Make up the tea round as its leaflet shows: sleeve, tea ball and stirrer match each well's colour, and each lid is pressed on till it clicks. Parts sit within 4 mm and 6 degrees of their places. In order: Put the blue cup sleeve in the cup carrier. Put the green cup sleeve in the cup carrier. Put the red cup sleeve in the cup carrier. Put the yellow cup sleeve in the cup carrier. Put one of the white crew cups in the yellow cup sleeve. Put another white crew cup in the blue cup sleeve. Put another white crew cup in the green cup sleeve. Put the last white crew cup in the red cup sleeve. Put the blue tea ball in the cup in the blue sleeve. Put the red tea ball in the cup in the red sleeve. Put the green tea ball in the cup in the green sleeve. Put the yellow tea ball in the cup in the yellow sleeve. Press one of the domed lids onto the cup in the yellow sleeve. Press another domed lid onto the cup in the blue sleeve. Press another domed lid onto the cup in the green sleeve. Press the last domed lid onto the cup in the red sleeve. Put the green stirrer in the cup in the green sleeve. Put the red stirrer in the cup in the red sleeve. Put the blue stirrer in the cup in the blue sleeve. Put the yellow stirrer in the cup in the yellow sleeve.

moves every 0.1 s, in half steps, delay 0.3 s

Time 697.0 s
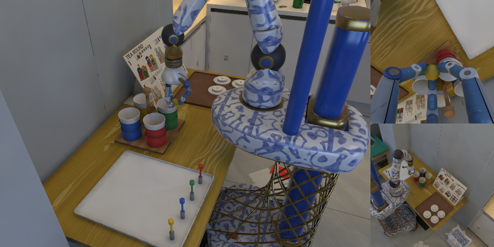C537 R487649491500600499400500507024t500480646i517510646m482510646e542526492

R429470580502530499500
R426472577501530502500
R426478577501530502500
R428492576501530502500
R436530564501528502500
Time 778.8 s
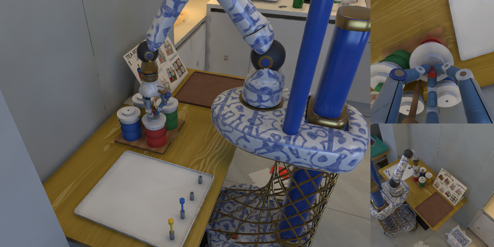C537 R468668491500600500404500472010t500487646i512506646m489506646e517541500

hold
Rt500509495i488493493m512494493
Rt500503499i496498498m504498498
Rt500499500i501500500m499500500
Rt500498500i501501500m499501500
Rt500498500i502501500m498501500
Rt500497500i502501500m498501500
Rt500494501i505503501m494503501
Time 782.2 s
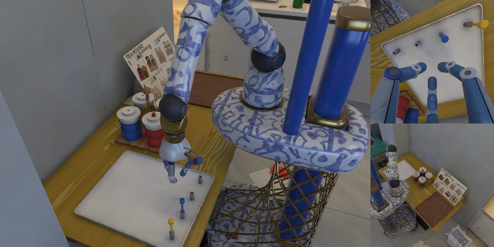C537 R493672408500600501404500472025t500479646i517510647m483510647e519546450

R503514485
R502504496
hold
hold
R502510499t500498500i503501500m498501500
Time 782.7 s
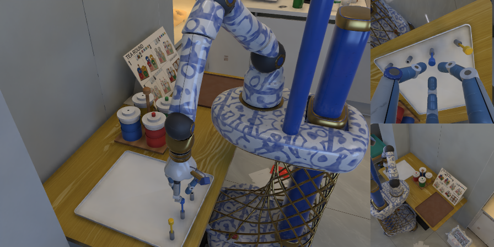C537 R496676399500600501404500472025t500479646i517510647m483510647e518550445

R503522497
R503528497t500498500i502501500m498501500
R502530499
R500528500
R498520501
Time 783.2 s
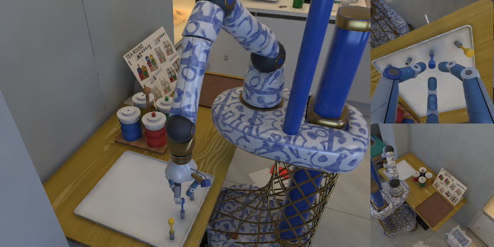C537 R496679399500600500404500472028t500478646i520511647m481511647e517552443

R501510502
R500504500
R500500500
hold
hold
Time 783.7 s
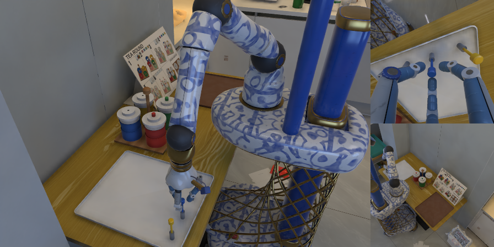C537 R496684399500600500404500472030t500477646i520511647m480511647e516555441

hold
Rt500505500i495498500m504497500
hold
Rt500505500i495497500m504497500
Rt500505500i495497500m505498500
Rt500505500i495497500m505498500
Rt500505500i495497500m505498500
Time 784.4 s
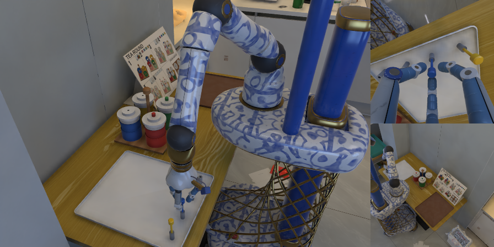C537 R496685399500600500404500472022t500481646i516510647m483509647e516555441

Rt500503500i499499500m503498500
Rt500504498i493496496m507496496
Rt500509495i487492492m513492492
Rt500513493i482490489m517490489
R500494500i483491489m516491490
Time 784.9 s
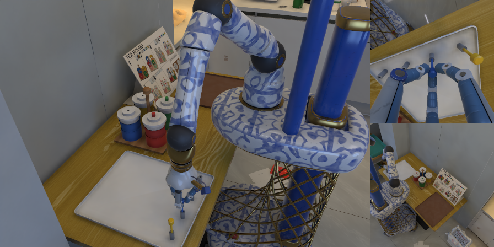C537 R496684399500600500404500472013t500486647i513507648m487508648e516555441

R500480500
R500472500
R500470500i484491490
R500466500
R500460503
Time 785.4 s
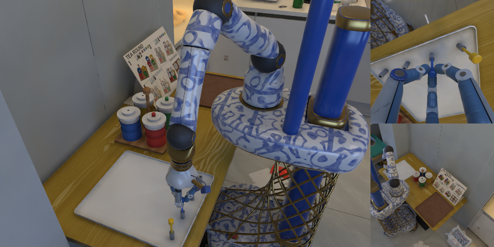C537 R496681399499600500404500472010t500487646i511506646m488507646e517553442

R490458513
R474458528500504500500
R458460547500506500500
R445464562500506500500
R436468574502506499500
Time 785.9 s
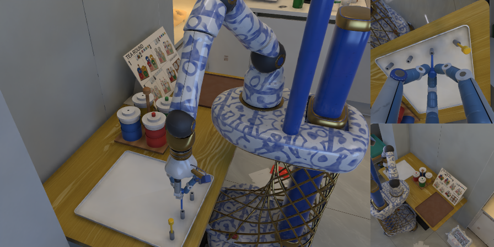C537 R495672400499600500404499472010t500487646i511506646m488507646e520547449

R430470579502508499500
R429472580500510500500
R430474582500510500500
R434474587502510499500
R436474590500510500500
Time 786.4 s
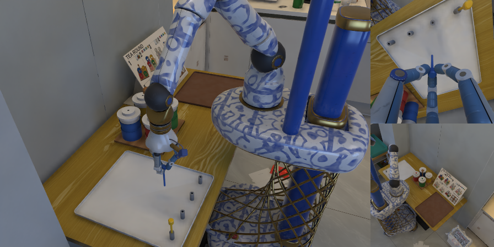C537 R476662420499600500402499480010t500487646i511506646m488507646e517542463

R442474590500510500500
R446472592501510502500
R451474596503510500500
R455474598502510499500
R461474601500510500500
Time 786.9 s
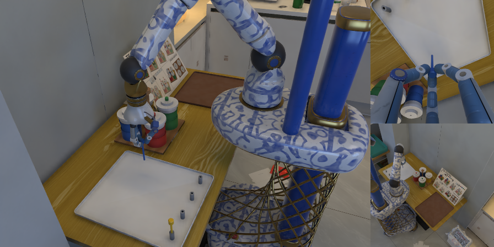C537 R461656442500600499401500488010t500487646i511506646m488507646e515541476

R466474604501510502500
R472474605501510502500
R473476604500510500500
R475478603500508500500
R477482598502506499500
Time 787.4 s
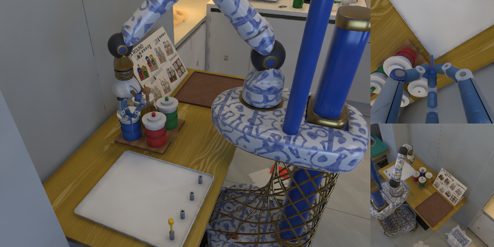C537 R450649469500600500400500497010t500487646i511506646m488507646e515540488

R481488588502506499500
R483494575501506502500
R488500558501504502500
R491508540
R493512523502502499500
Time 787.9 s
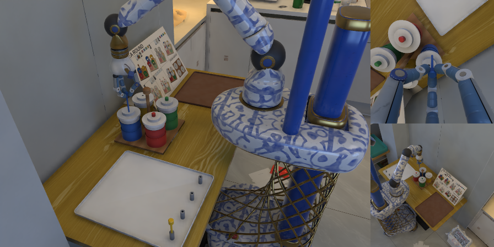C537 R443644494500600499400500504010t500487646i511506646m488507646e515542498

R496506511
hold
hold
hold
R500508497
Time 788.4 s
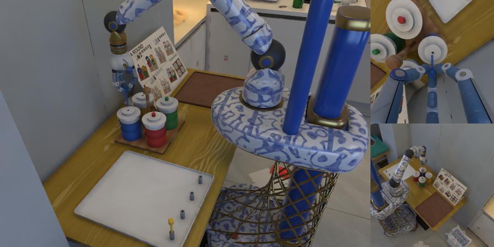C537 R441645502500600500400500506010t500487646i511506646m488507646e513544500

R499516496
R499518496
R499514498
R500512500
R500512500
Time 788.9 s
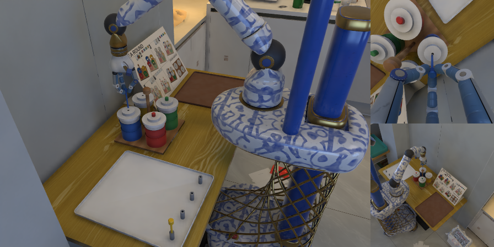C537 R441648502500600500400500506010t500487646i511506646m488507646e512545500

R500512500
R500510500
R500506500
hold
hold
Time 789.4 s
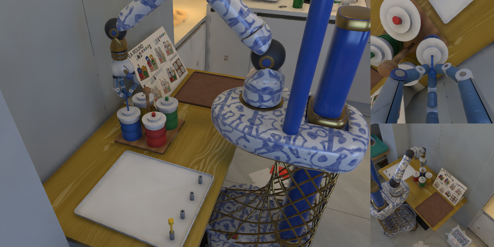C537 R441652501500600500400500506010t500487646i511506646m488507646e511546500

hold
R500514500
R500528500
R500542500
R500548500t500513493i484492491m515491491
R500550500e483522511
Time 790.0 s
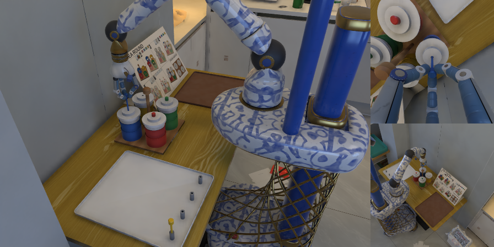C537 R441655501500600500400500506010t500487646i511506646m488507646e509548500

R500546500
R500536500
R501526502
R500514500
hold
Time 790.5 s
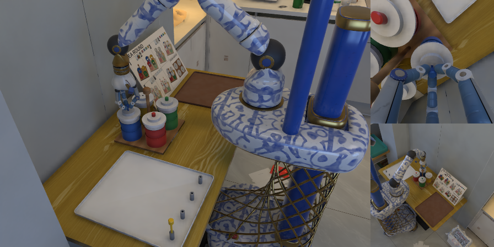C537 R441667501500600500400500506010t500487646i511507647m488507646e505554502

hold
Rt500509495i488494493m511493493
Rt500503498i496498498m504498498
Rt500499500i501500500m499500500
Rt500499500i501501500m499501500
Rt500498500i502501500m498501500
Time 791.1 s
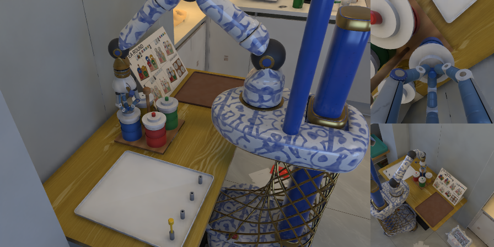C537 R441668501500600500400500506011t500487646i511506646m488507646e504554502

Rt500498500i502502500m498501500
Rt500494500i505503500m495503500
Rt500493501i506504501m495503501
Rt500492501i507504501m494504501
Rt500493502i506504502
R503500500i506503502m495503502
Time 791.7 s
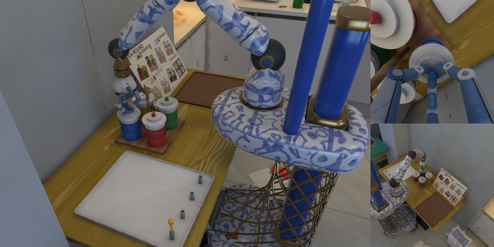C537 R441668501500600500400500506017t500483645i514508645m485508645e504554502

R502486499t500499500i501500500m501500500
R502472496t500505498i493496497m508495497
R510468474t500512496i485492493m515491493
R520476448t500512495i485492492m515491492
R528486426t500496502i504502503m496503503
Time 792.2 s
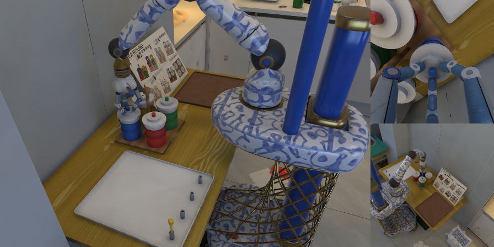C537 R441667501500600500400500506028t500478646i519511646m482511646e505552502

R532494415t500492504i510506506m489507506
R534500406
R538502400i505503502
R538504397
R538506397498500501500
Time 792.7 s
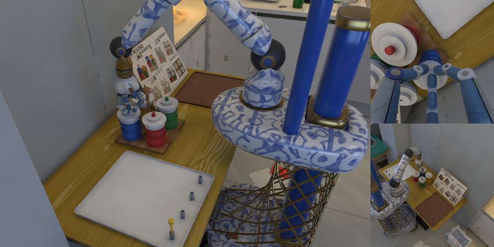C537 R448662484500600500400500506019t500481646i515508646m486508646e509546492

R538508400
R539506399
R537506399
R538508397
R538510397
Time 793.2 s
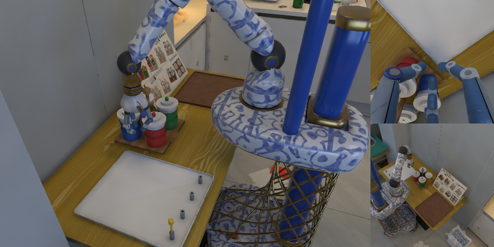C537 R458664457499600500400499506025t500480647i518510647m483510647e512543477

R538508400
R538510400
R539510399
R538510397
R538512400
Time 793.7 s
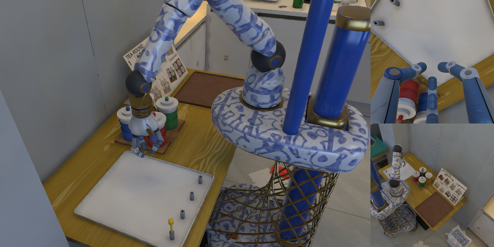C537 R469666430499600501400499506025t500480647i518510647m483510647e514545462

R538514400497500500500
R538514400
R536512407
R532514415
R526516427
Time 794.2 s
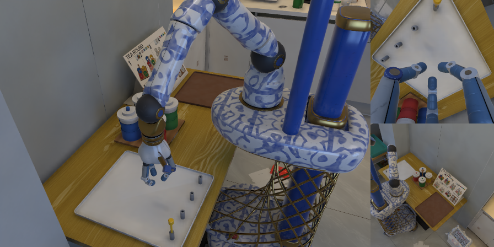C537 R479670403500600500400500507025t500480647i518510647m483510647e516551446

R524516440
R518516455
R512518470
R506512485
hold
